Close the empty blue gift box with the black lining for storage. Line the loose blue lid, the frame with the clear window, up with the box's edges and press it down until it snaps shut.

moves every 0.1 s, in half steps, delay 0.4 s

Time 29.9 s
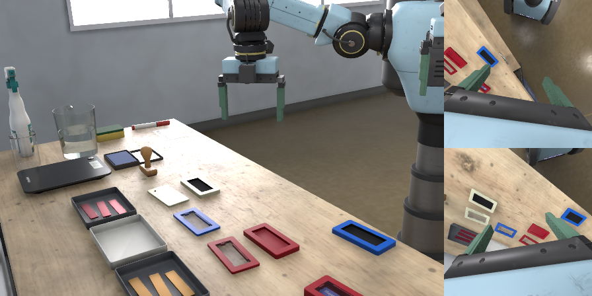C520 R515571496501600501596499473110e511506569 L605553454500600500596500473110e677514456

hold
R498500500
R492500501
R481500504498500500500
R469502506494500499500e496516520
R457504509494502499500e495520524
R446508512492502499500e493530525
R440514515492500499500e492538529
R437520519492498499500e492544529
R435530518492496499500e491552523
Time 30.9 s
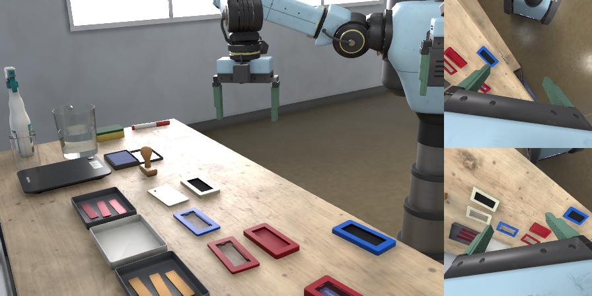C520 R511571496501600499596499473110e510508571 L605553454500600500596500473110e677514456

R438538517494494497500e492558519
R442548515494490497500e491560507
R449558508494488497500e492566501
R458564499496484498500e493572489
R469568490498480498500e492572479
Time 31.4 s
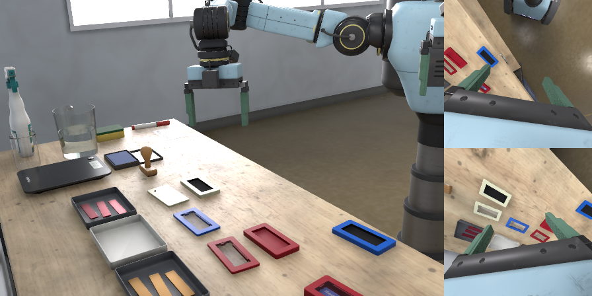C520 R495576500503600491596495474110e508519579 L605553454500600500596500473110e677514456

R478570481500476498500e494562467
R486566468500472498500e497554455
R495560457500468500500e499556443
R502552452502466502500e501544440
R504542448503466506500e503530440
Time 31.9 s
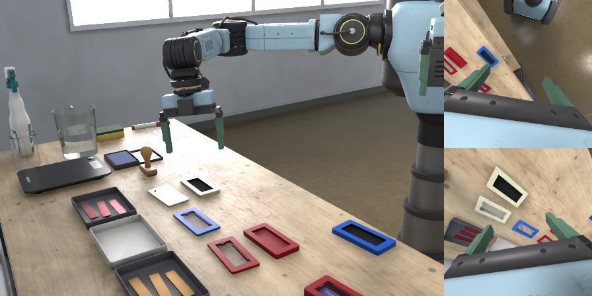C520 R482592501509599487599490488110e506538577 L605553454500600500596500473110e677514456

R505530444503466508500e504520434
R507522444505466509500e506512434
R505512446505468509500e508506436
R504502450505472511500e509502445
R503496456503474510500e508496453
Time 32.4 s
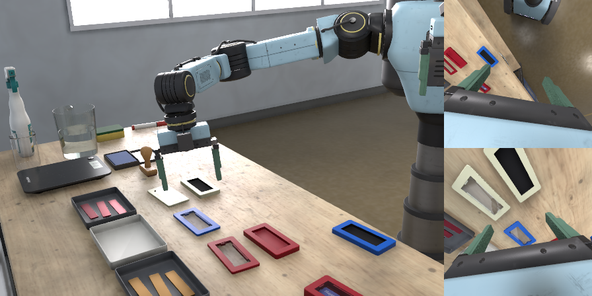C520 R481607490511599492598490518110e506551562 L604553454500600500596500473110e677514456

R502494464503478508500e507492461
R499492472503484508500e506492468
R498492480501488506500e504494480
R499496488
R500498496502498502500
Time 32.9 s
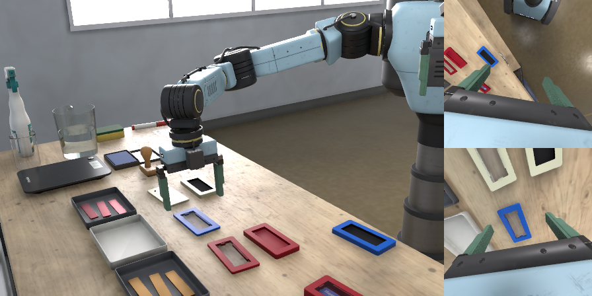C520 R482610477505600498590496543110e508552546 L605553454500600500596500473110e677514456

hold
R500500498500500500500
hold
R500500500500500500466
R500506500
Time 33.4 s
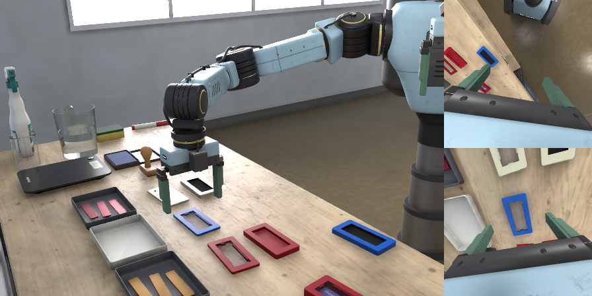C520 R482608471500600500584500554110e509551541 L605553454500600500596500473110e677514456

R500514502
R500516500
R500512500
hold
hold
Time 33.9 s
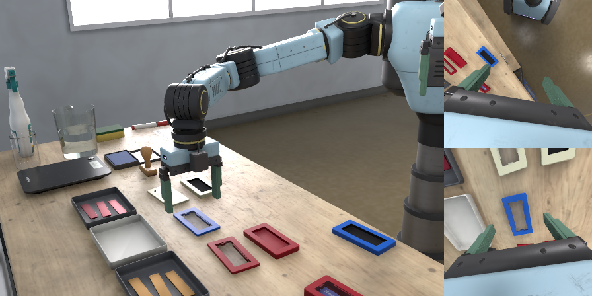C520 R482608471500600500584500554095e509551540 L605553454500600500596500473110e677514456

hold
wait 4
R500506498
R502514496
R504520497
R502522496
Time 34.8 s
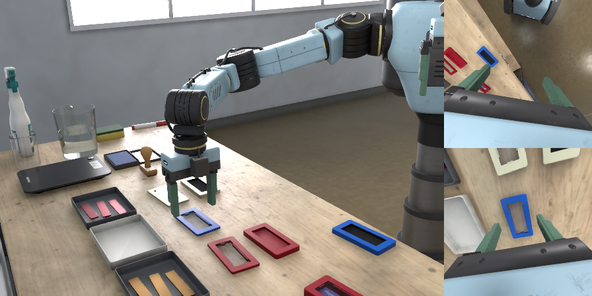C520 R482611471500600500584500554076e510552540 L605553454500600500596500473110e677514456

R502520496
R502516498
R500512500
R500508500
R500504500
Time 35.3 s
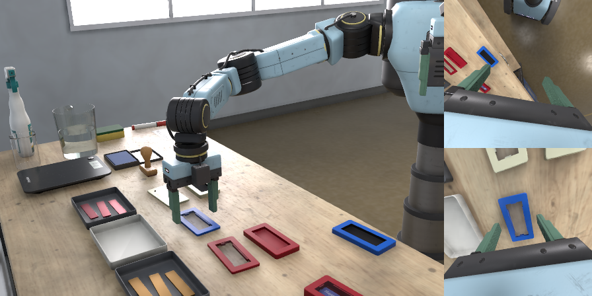C520 R483615470500600500584500554076e510554539 L605553454500600500596500473110e677514456

hold
R500500500500500500460
R500500500500500500460
R500500500500500500460
R500500500500500500460
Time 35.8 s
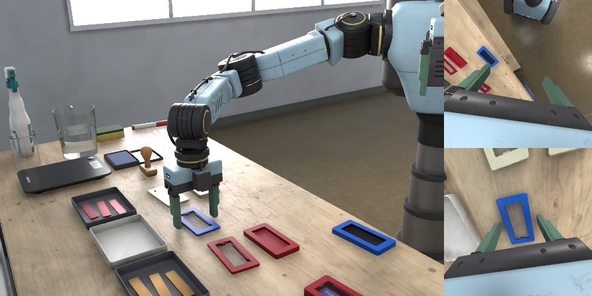C520 R483618470500600500584500554076e511555539 L605553454500600500596500473110e677514456

R500500500500500500490
R500500500500500500490
R500500500500500500490
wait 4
R502480500
R508458497
R532442488
R559438477
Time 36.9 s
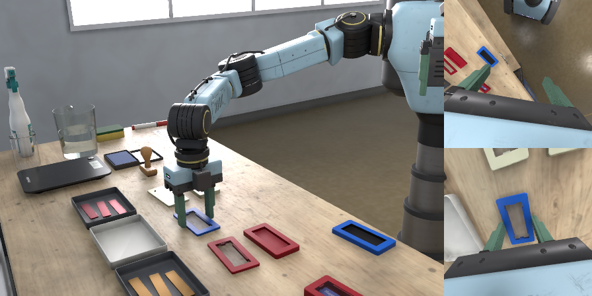C520 R483618470500600500584500554055e511555539 L605553454500600500596500473110e677514456

R582456470500498498500
R597480463
R603496462500498498500e509502473
R605500462500498500500
R606500460
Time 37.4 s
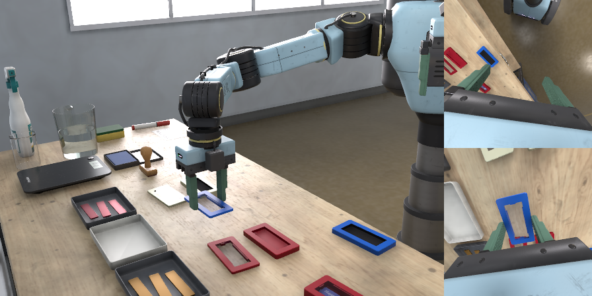C520 R492605466499600500584501554055e510552539 L605553454500600500596500473110e677514456

R606502460500498498500
R603504462
R605506462500498500500
R605510462500498500500
R601512462
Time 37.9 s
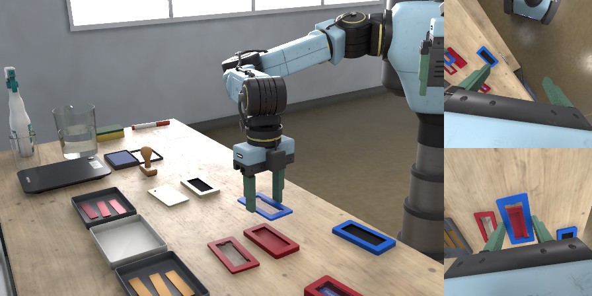C520 R521604456499600500583500555055e513553532 L605553454500600500596500473110e677514456

R586514468498498498500
R567514476
R546512483500498500500
R529506489
R515502494
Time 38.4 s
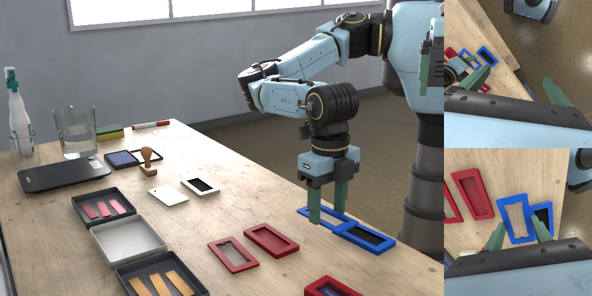C520 R549606446500600500582500557055e522558517 L605553454500600500596500473110e677514456

hold
hold
hold
hold
hold
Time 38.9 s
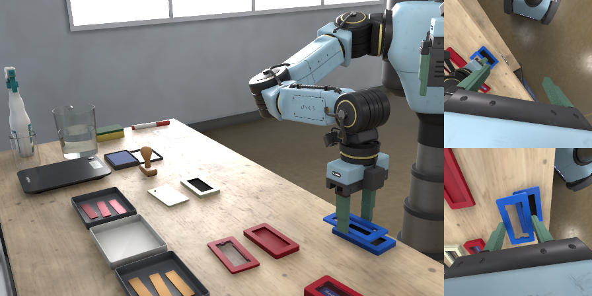C520 R558608443500600500582500558055e528560511 L605553454500600500596500473110e677514456

hold
R505504507e496496503
R515508512500498500500
R522512515
R524516517500498500500
R520516515
R513516510
R507514505
